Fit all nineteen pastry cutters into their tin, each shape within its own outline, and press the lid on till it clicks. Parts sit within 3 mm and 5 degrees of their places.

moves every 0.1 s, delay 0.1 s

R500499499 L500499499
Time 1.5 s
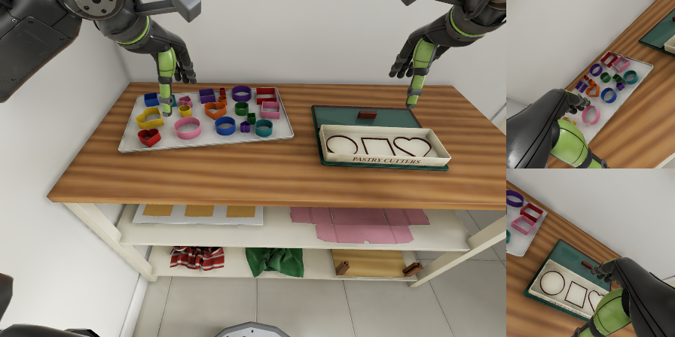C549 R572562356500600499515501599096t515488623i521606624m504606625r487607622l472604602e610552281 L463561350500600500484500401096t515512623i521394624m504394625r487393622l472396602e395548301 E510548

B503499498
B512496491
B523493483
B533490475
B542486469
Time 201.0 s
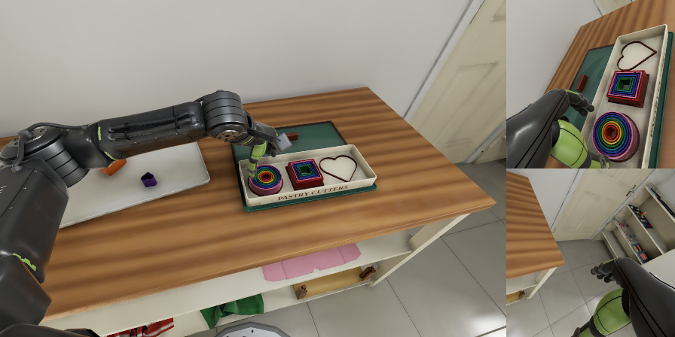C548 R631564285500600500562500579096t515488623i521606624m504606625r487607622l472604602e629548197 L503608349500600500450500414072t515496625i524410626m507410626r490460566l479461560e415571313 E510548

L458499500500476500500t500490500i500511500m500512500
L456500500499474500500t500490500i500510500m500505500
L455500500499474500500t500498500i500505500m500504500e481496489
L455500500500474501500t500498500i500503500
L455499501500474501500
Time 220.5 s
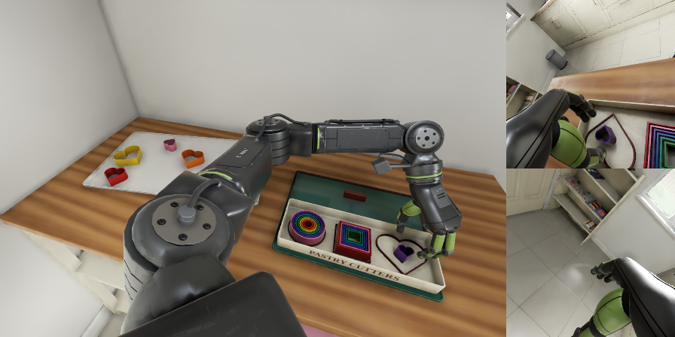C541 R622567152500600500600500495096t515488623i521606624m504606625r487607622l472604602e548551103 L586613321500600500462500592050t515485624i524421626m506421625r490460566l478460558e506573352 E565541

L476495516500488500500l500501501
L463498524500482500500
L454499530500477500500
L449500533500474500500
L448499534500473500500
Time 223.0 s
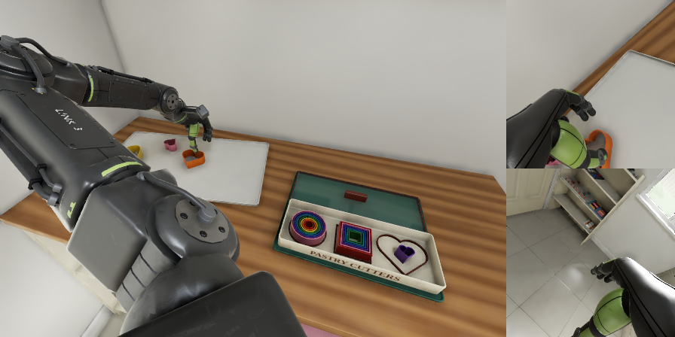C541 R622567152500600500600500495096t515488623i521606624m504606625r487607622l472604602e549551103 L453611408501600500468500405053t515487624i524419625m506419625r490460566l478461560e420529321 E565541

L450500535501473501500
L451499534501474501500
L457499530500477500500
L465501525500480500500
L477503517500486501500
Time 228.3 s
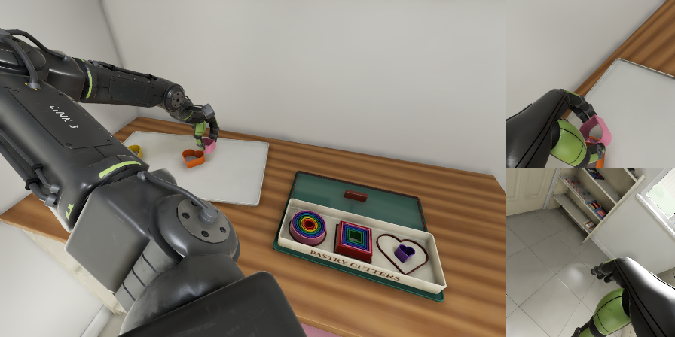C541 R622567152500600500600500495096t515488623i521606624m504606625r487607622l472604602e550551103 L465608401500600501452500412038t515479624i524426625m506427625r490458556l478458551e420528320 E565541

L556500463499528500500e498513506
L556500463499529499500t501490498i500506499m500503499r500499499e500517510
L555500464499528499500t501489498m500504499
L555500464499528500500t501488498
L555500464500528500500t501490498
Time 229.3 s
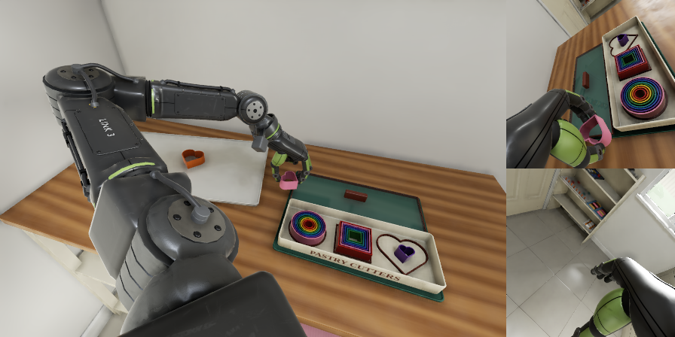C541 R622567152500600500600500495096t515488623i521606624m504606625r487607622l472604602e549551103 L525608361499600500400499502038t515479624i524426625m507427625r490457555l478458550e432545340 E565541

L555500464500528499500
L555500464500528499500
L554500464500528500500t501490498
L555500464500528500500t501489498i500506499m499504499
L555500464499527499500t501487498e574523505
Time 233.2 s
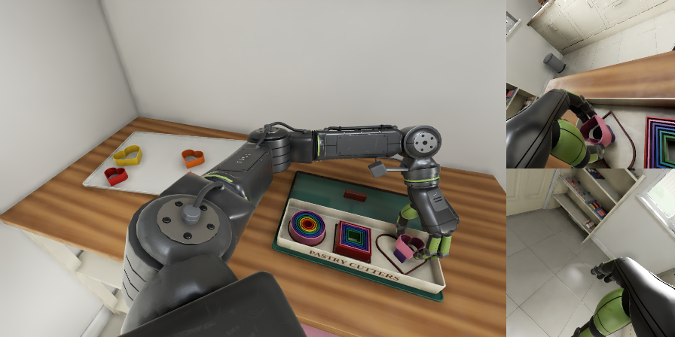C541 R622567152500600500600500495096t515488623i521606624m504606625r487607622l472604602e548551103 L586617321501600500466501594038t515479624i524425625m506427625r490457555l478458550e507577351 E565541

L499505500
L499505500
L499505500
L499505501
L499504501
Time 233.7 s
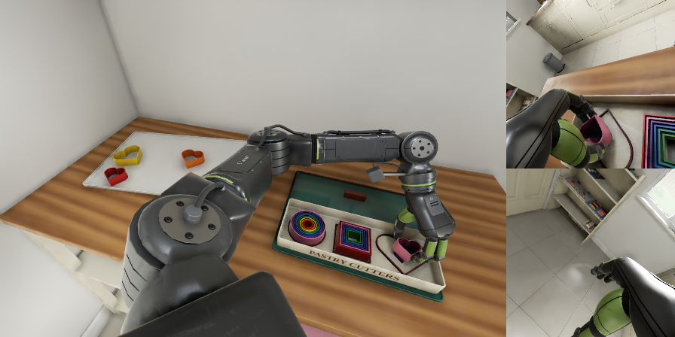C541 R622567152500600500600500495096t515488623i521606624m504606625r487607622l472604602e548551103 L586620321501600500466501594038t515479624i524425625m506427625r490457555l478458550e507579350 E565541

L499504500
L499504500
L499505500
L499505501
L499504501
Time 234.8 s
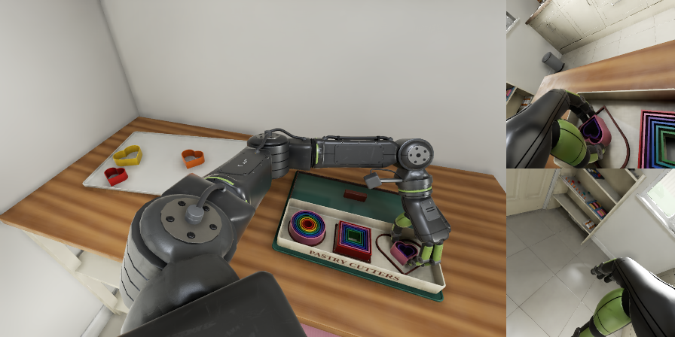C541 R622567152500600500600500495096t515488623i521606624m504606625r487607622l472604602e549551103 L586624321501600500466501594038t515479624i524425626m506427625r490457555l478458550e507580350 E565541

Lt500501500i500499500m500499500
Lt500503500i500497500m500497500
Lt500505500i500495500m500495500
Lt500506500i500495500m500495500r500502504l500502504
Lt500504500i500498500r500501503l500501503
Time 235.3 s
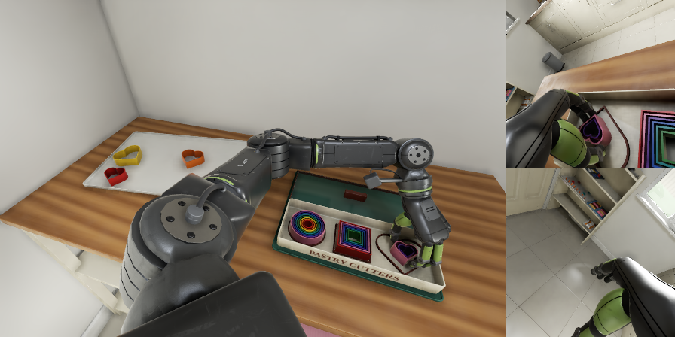C541 R622567152500600500600500495096t515488623i521606624m504606625r487607622l472604602e548551103 L586624321501600500466501594047t515483625i524421626m506422626r490457556l478458551e507580350 E565541

Lr500502506l501502505
Ll501501502
L499494501500500501500l500500502
L499488501r500500502l500500502e503491502
L500479500500500501500r500500502
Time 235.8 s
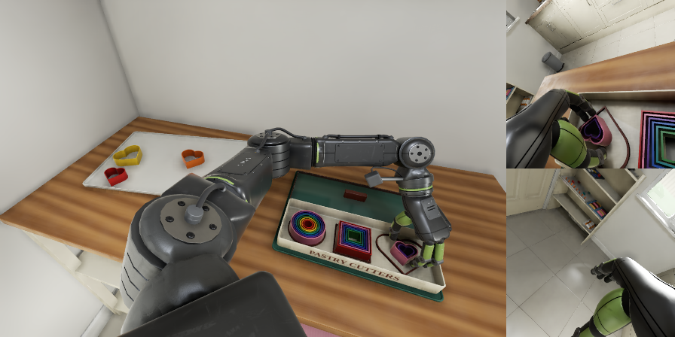C541 R622567152500600500600500495096t515488623i521606624m504606625r487607622l472604602e549551103 L586622321501600500466500594051t515486625i524420626m506420626r490460562l478460556e507580350 E565541

L499471500r500500502l500500502
L499466500r500500502l500500502
L499468501r500500502
L500476500
L500484500
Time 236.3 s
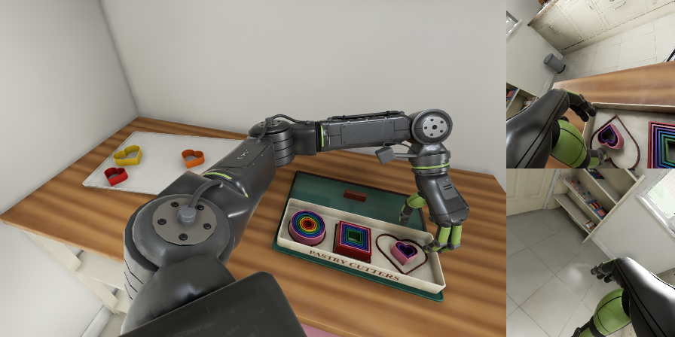C541 R622567152500600500600500495096t515488623i521606624m504606625r487607622l472604602e549551103 L586607321500600500466500594051t515486625i524420626m506420626r490460566l478460559e508573351 E565541

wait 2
L499499500
Ll501501501
B500500501
B499501509
B498502523
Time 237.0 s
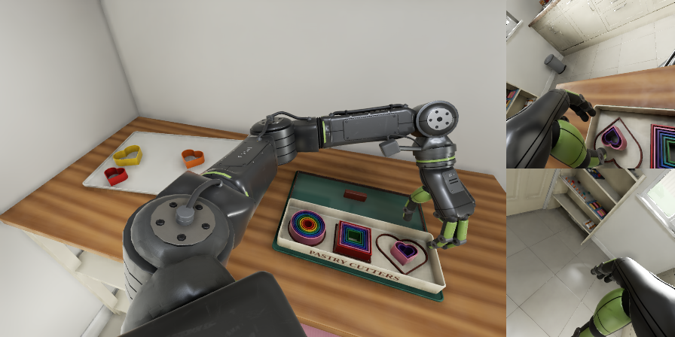C541 R622567152500600500600500495096t515488623i521606624m504606625r487607622l472604602e549551103 L586604321500600500466500594051t515486625i524420626m506420626r490460566l479461560e509572351 E565541

B496504539
B495505552
B494506561
B494507566
B493507567
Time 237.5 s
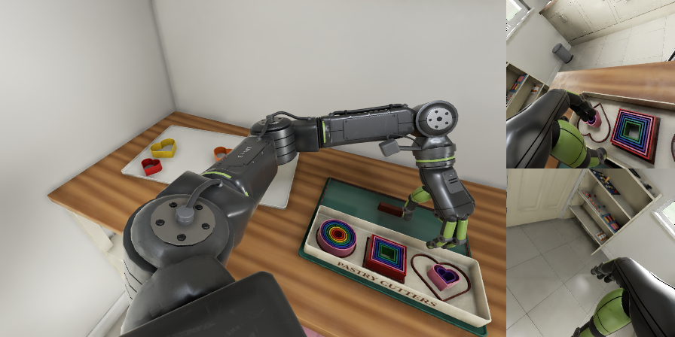C541 R622567152500600500600500495096t515488623i521606624m504606625r487607622l472604602e548551103 L586604321500600500466500594051t515486625i524420626m506420626r490460566l479461560e509572351 E565541

B493506565
B494505558
B496504546
B497503532
B499502517
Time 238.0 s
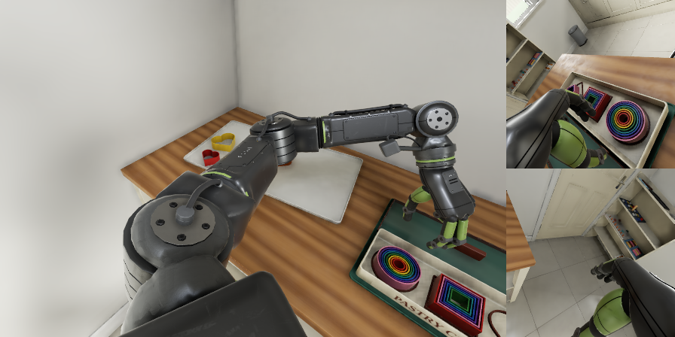C541 R622567152500600500600500495096t515488623i521606624m504606625r487607622l472604602e549551103 L587604321500600500466500594051t515486625i524420626m506420626r490460566l479461560e509572351 E565541

hold
hold
hold
hold
hold
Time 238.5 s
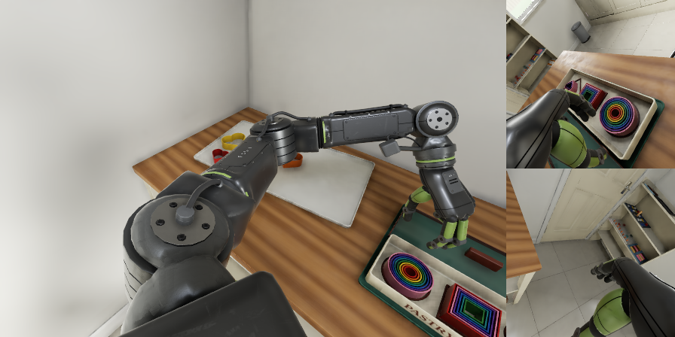C541 R622567152500600500600500495096t515488623i521606624m504606625r487607622l472604602e548551103 L586604321500600500466500594051t515486625i524420626m506420626r490460566l479461560e509572351 E565541

hold
E490501
E465503
E432506
E404508
E392510
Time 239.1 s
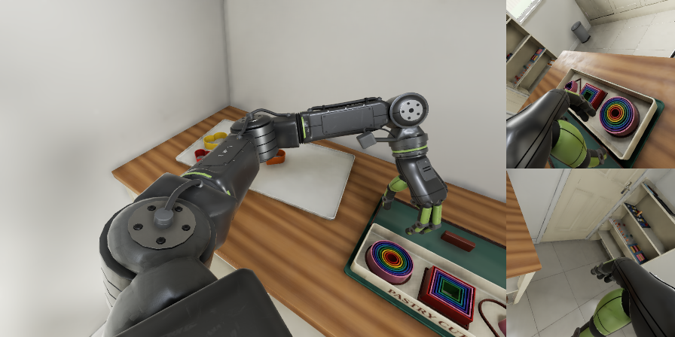C542 R630567168500600500600500507096t515488623i521606624m504606625r487607622l472604602e564551110 L574604331500600500455500589051t515486625i524420626m506420626r490460566l479461560e494572351 E558541

E400509
E428507
hold
hold
hold
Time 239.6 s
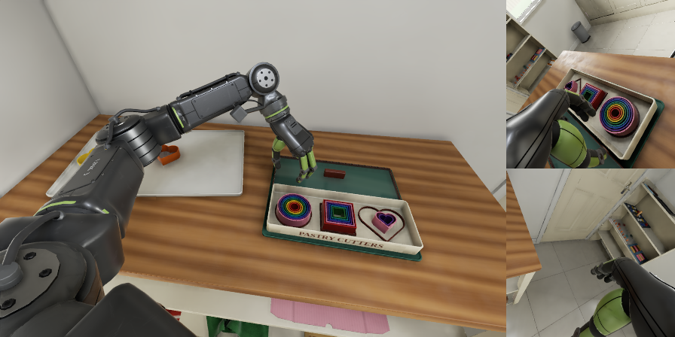C544 R643566233500600500586500552096t515488623i521606624m504606625r487607622l472604602e609550152 L519603354500600500419500559051t515486625i524420626m506420626r490460566l479461560e438571335 E531544

hold
hold
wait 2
L493503500500498500500t500507500i500493500m500493500
L484507500500496500500
L470513501500492500500
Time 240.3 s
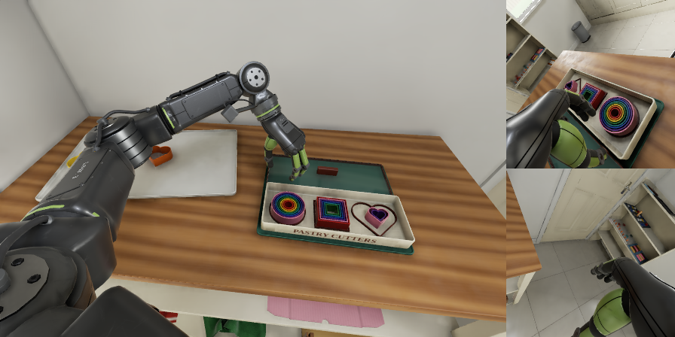C544 R643566236500600500585500553096t515488623i521606624m504606625r487607622l472604602e611550154 L516604354500600500418500557055t515488625i524418626m506419626r490460566l479461560e435571334 E530544

L458518502500488500500
L447517502500484499500
L441513502500483499500
L439506503500482500500
L440501503500482500500
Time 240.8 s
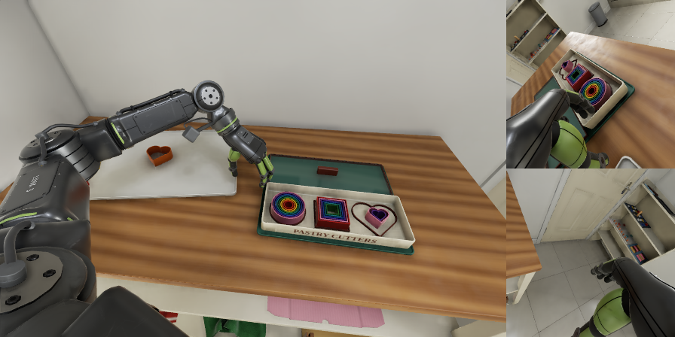C544 R643565236500600500585500553096t515488623i521606624m504606625r487607622l472604602e611550154 L492612355501600500406500535065t515493625i524413626m506413626r490460566l479461560e411571323 E530544

L441499503500482500500
L440500503500482501500
L440500503500482501500
L441499503500482500500
L440499504500482500500e480471465
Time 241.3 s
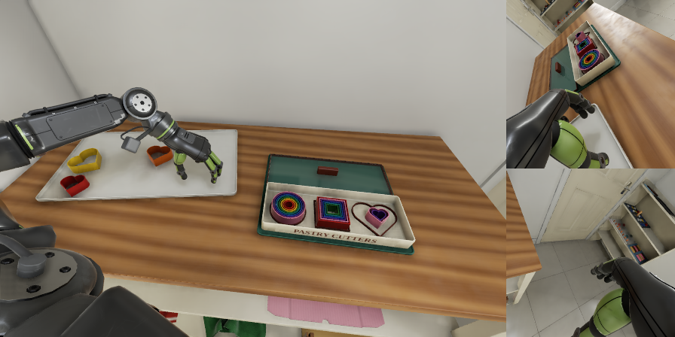C544 R643565236500600500585500553096t515488623i521606624m504606625r487607622l472604602e611550154 L456613356500600501400500497065t515493625i524413626m506413626r490460566l479461560e386553298 E530544

L440500504499483500500
L441500504499483500500
L441500503500482501500
L441500503500482501500
L441499504500482500500
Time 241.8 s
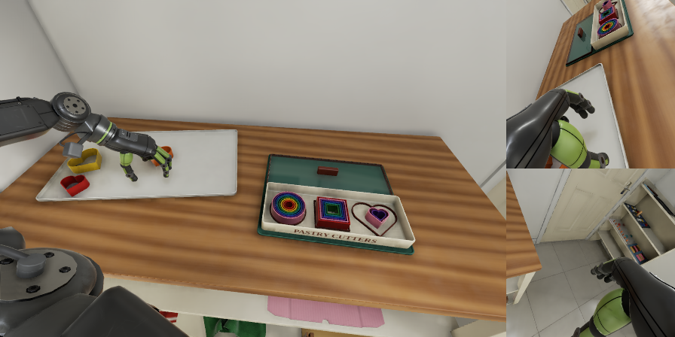C544 R643565236500600500585500553096t515488623i521606624m504606625r487607622l472604602e611550154 L426613358500600500406501467065t515493625i524413626m506413626r490460566l479461560e381543285 E530544

L441499504500482500500
L441500504500482501500
L441501504500482501500
L442502504500482501500
L448504503500484501500e497510497
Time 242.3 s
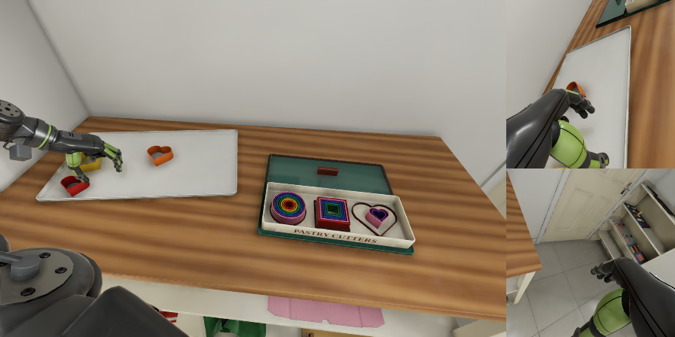C544 R643565236500600500585500553096t515488623i521606624m504606625r487607622l472604602e611550154 L393613359501600500423501437065t515493625i524413626m506413626r490460566l479461560e379540277 E530544

L456505503500487501500e498511500
L470504503500491500500e499510501
L482502502500494501500e498510500
L493500501500497501500
hold
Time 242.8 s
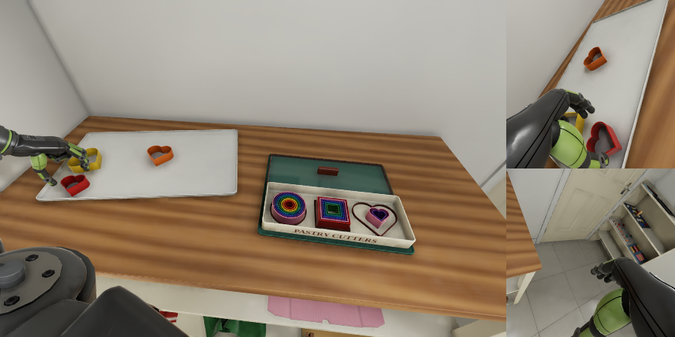C544 R643565236500600500585500553096t515488623i521606624m504606625r487607622l472604602e612550154 L372615360501600501439501421065t515493625i524413626m506413626r490460566l479461560e378546276 E530544

L501499500
L501499501
L501500501
L501502502
L500505502
L500510502
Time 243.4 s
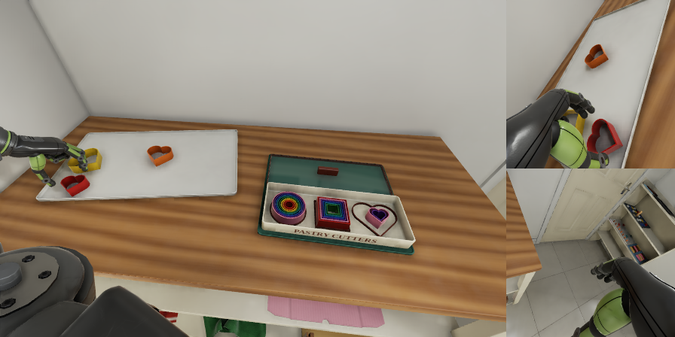C544 R643565236500600500585500553096t515488623i521606624m504606625r487607622l472604602e611550154 L371616360500600501439500421065t515493625i524413626m506413626r490460566l479461560e378546276 E530544

L501514502499500500500
L501514501
L501513501
L501509500e499508501
L501505500t500494500i500504500m500506500
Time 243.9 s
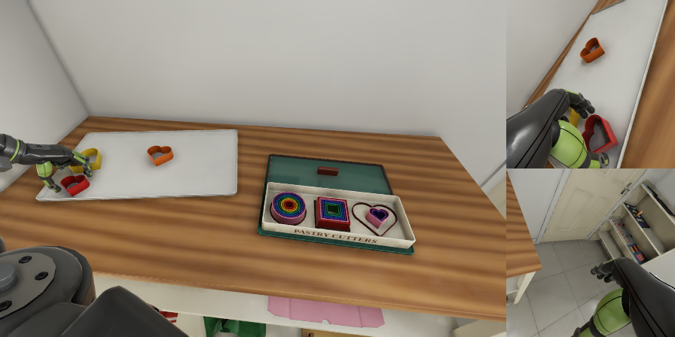C544 R643565236500600500585500553096t515488623i521606624m504606625r487607622l472604602e611550154 L371623361500600500439500421065t515493625i524413626m506413626r490460566l479461560e378549279 E530544

Lt500499500i500499500m500501500
Lt500494500i500502500m500503500r500500499l500499499
Li500504500m500505500r499500500
Li500510500
Lt500497500i500504500m500505500r500500501
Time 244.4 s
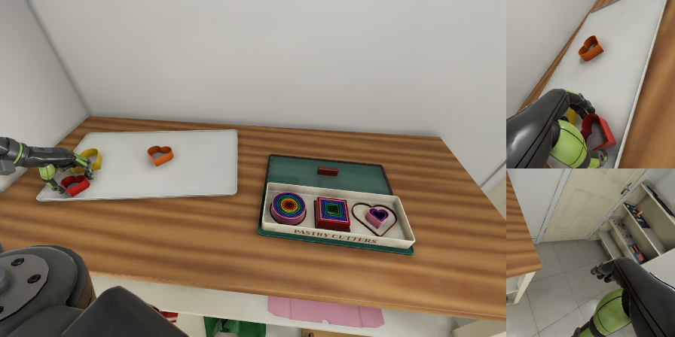C544 R643566236500600500585500553096t515488623i521606624m504606625r487607622l472604602e611550154 L371625361500600500439500421056t515488625i524416626m506418626r490460566l479461559e378551279 E530544

Lt500501500
Lt500495499i500501499m500502499r500500499
Lt501490499i499504499m500504499r500500497l500500498
Lt501486498i499506499m500505498
L501498500r500500497l501500497
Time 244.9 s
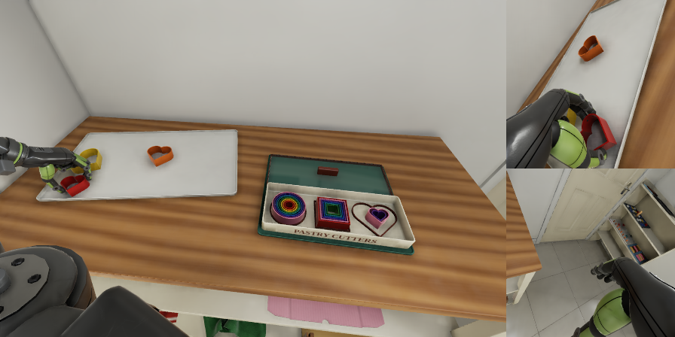C544 R643566236500600500585500553096t515488623i521606624m504606625r487607622l472604602e611550154 L371625361500600500439500421051t515486624i524420625m506422625r490460565l479460558e378551279 E530544

L501493501t501487499i500508500m500507499r500500497
L501485501r500500497l501499498
L501473500r500500497l500500498
L501465500i499507499l500500498
L505467501t500486498r500499497l500500498
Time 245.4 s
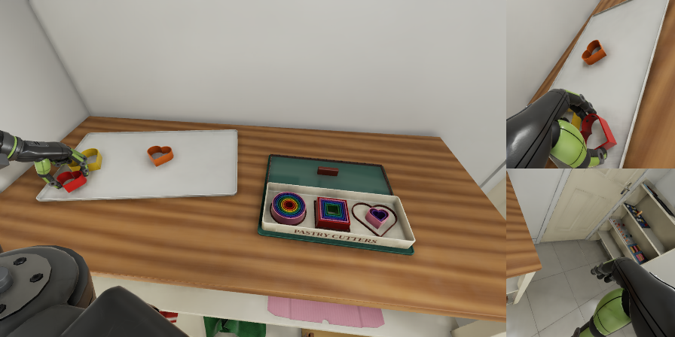C544 R643565236500600500585500553096t515488623i521606624m504606625r487607622l472604602e611550154 L371618361500600500439500421049t515486625i524421626m506422625r490460560l479460555e378549277 E530544

L510475501
L523485501500501500500r500499498l500499498
L537494501500502500500
L552499501500502500500r500499499
L562500501500502500500
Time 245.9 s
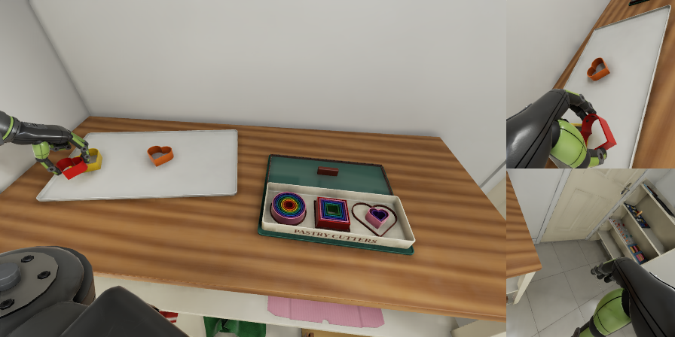C544 R643566236500600500585500553096t515488623i521606624m504606625r487607622l472604602e611550154 L380607361500600500438500422049t515486624i524421625m506422626r490459557l478459552e378544273 E530544

L567499500500502500500
L567499500500503499500t501486498r499499499l500499499
L567500500501503499500
L568500499500502499500
L567499498500502499500
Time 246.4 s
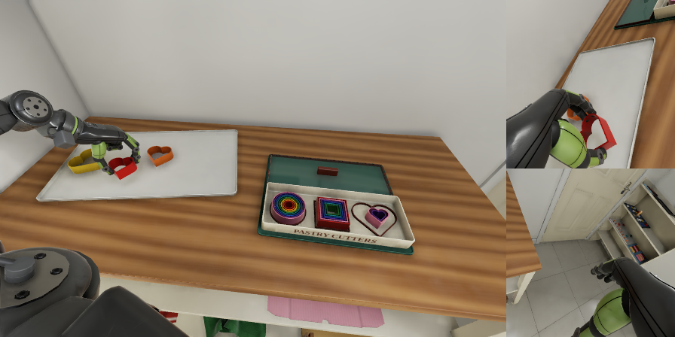C544 R643566236500600500585500553096t515488623i521606624m504606625r487607622l472604602e611550154 L419607361500600500434500425049t515486624i524421625m506422626r490457556l478458551e379539278 E530544

L567499498500503499500
L566500497500503499500
L566500496500502500500
L565500495500502500500
L565500494500502499500
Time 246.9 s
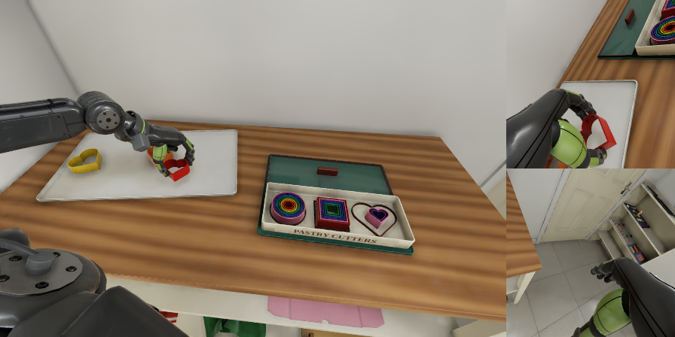C544 R643566236500600500585500553096t515488623i521606624m504606625r487607622l472604602e611550154 L452607360500600500431500428049t515486624i524421625m506422626r490457556l478458551e383545291 E530544

L565499493500502499500
L565499493500502499500
L564499492500502500500
L564500490501502500500
L564500488501502500500
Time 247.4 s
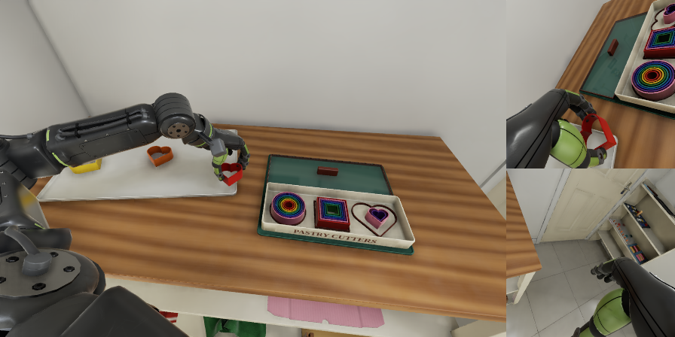C544 R643566236500600500585500553096t515488623i521606624m504606625r487607622l472604602e611550154 L488607356500600500428500431049t515486624i524421625m506422626r490457556l478458551e399569314 E530544

L564500487500503500500e558525531
L563499486500503499500e561517526
L562499486500503499500e562514520
L562500485e563510515
L562500484500502500500
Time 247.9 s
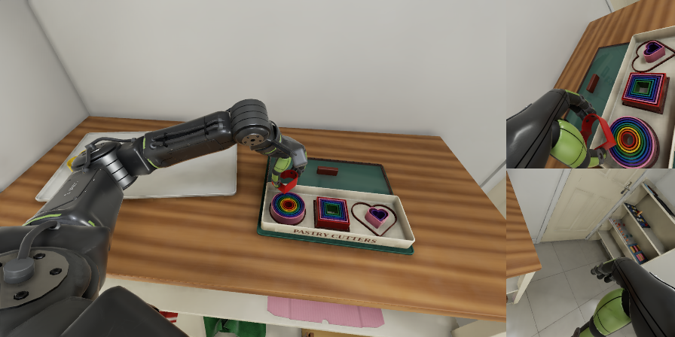C544 R643566236500600500585500553096t515488623i521606624m504606625r487607622l472604602e611550154 L523607350500600500425500434049t515486624i524421625m506422626r490457556l478458551e431582330 E530544

L562499483500503499500
L562499483501503499500
L560499483501503499500
L559499482500502499500
L553499484500502499500e551492490
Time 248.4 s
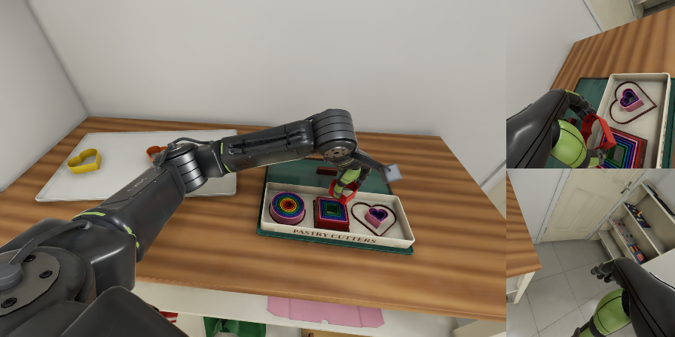C544 R643566236500600500585500553096t515488623i521606624m504606625r487607622l472604602e610550154 L558607341500600500422500438049t515486624i524421625m506422626r490457556l478458551e465584332 E530544

L543500487500502499500
L528502491
L515506495
L506509498
L500511499
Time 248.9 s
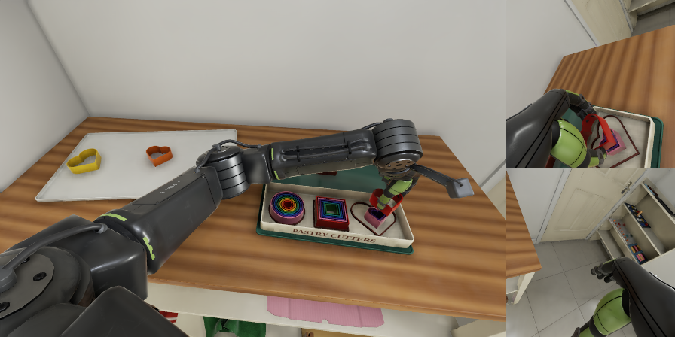C544 R642566236500600500585500553096t515488623i521606624m504606625r487607622l472604602e610550155 L579609335500600500420500440049t515486624i524421625m506422626r490457556l478458551e484581327 E530544

L498509500
L499505500
L499502500
hold
hold
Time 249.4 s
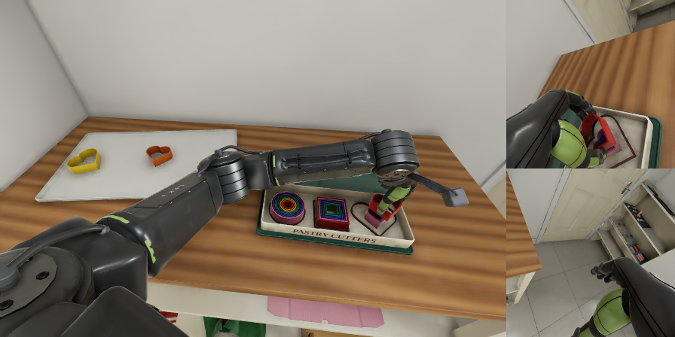C544 R642566236500600500585500553096t515488623i521606624m504606625r487607622l472604602e610550154 L579613335500600500420500440049t515486624i524421625m506422626r490457556l478458551e484584326 E530544

Lt502486498
hold
L497499500500500501500
L496500500
L495500500501500501500
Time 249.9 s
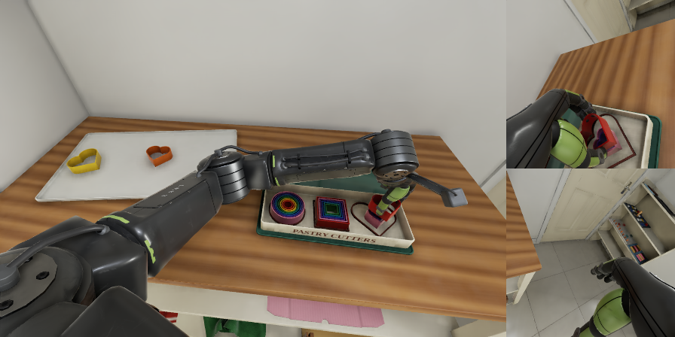C544 R642566236500600500585500553096t515488623i521606624m504606625r487607622l472604602e610550154 L579613335499600500420499440049t516486624i524421625m506422626r490457556l478458551e484584326 E530544

L495500499
hold
L498499499
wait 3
L499501500500501500500
L499504500500502500500
